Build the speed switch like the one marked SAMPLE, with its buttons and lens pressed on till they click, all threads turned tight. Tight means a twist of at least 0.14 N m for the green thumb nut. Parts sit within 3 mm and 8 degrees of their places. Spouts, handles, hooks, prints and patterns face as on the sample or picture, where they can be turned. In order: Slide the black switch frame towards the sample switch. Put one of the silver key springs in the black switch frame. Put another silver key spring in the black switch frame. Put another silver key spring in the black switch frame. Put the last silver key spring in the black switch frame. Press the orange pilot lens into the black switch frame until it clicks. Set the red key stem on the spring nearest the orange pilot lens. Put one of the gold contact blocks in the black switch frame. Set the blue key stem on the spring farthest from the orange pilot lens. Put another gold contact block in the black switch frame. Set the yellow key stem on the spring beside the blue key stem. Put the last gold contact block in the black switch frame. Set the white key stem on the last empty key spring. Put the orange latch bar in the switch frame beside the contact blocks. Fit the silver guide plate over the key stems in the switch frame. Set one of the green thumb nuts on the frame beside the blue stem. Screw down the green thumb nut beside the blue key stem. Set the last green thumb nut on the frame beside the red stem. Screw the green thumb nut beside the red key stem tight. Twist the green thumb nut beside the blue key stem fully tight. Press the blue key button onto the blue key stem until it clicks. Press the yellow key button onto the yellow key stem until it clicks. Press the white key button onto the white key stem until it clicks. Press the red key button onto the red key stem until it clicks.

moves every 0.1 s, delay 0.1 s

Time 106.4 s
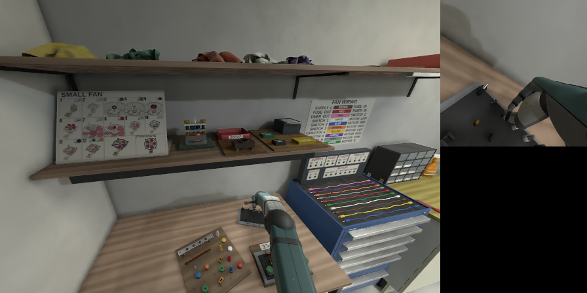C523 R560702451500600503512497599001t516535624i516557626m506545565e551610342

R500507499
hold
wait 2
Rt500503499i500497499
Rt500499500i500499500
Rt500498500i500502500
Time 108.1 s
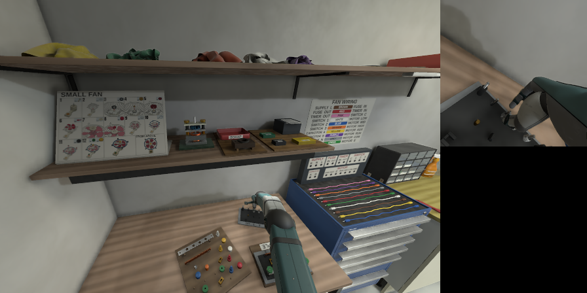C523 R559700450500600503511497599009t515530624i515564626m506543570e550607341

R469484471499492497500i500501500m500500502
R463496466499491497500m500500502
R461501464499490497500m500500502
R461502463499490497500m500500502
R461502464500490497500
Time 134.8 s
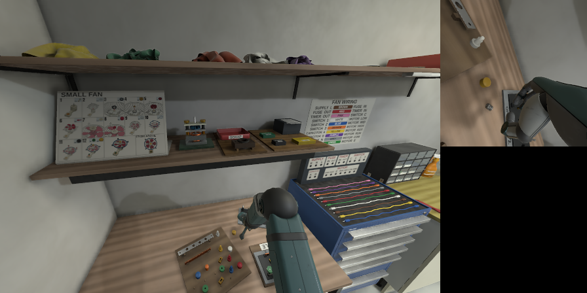C523 R539698412536591521450500587011t518528606i518566608m507543574e539575329

R497505500507490491500
R497505500507490491500
R497505500507491491500
R497508500507492492500
R497519500506493493500
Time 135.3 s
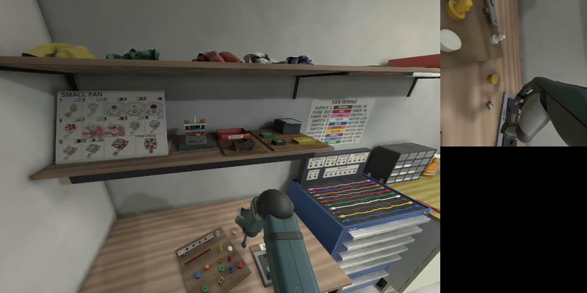C523 R538700413545580539435500576011t518528606i518566608m507543574e538578330

R498530501504495495500
R499530500502498497500
R500522500
R500512500501500500500
R500506499
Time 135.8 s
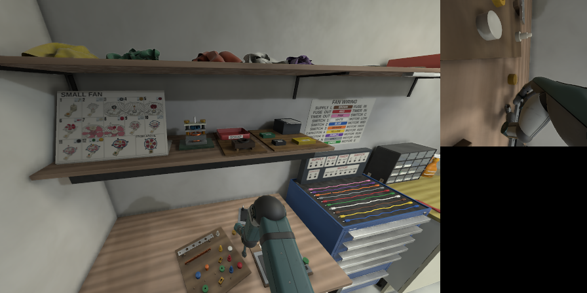C523 R538713414547575546430500572011t518528606i518566608m507543574e537589336

hold
R500500500
hold
hold
R500500500
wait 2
R500501500
Rt500505500i501495500
hold
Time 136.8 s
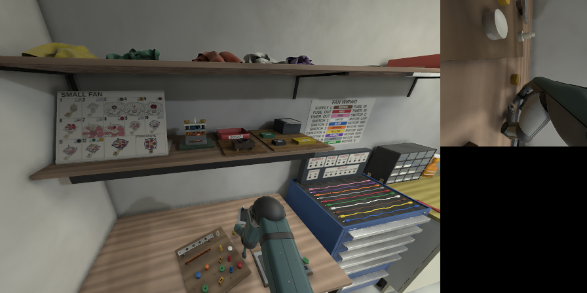C523 R538714413547575546430500572011t518528606i518566608m507543574e537590337

R500500500i500495500
Ri500495500
Ri500495500
Rt500501500i501495500
Ri500499500
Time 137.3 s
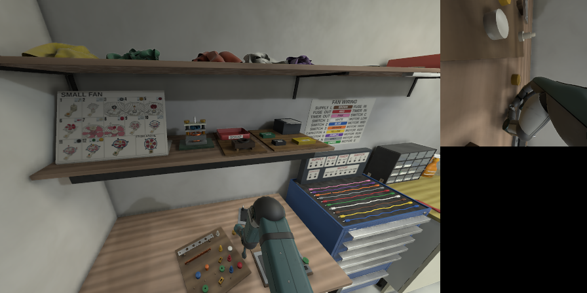C523 R538714413547575546430500572003t518533606i518558608m507543574e537590337

Rt500501499i500498499m500500499
Rt500502498i500497498m500500497
R500496500
R500490500t500503499i501496498m500500497
R500484500t500503499m500500497
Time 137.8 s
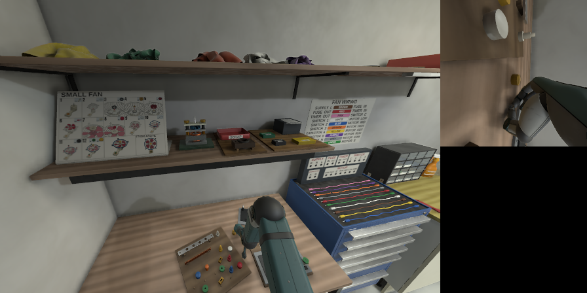C523 R538713413547575546430500572002t518534606i518557608m507544572e537590337

R500479499499500500500m500500497
R500472500498502502500m500500497
R501469500496504504500m500500497
R501478500494506506500
R500491500493507508500m500500497
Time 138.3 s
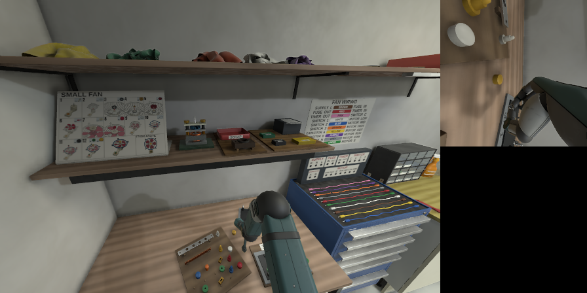C523 R538701413546578543432500574001t518534606i519557608m507544567e537579331

R500498501493508509500
R501500501493509509500
R501500500494510509500
R500500500494511510500
R500500500494511510500
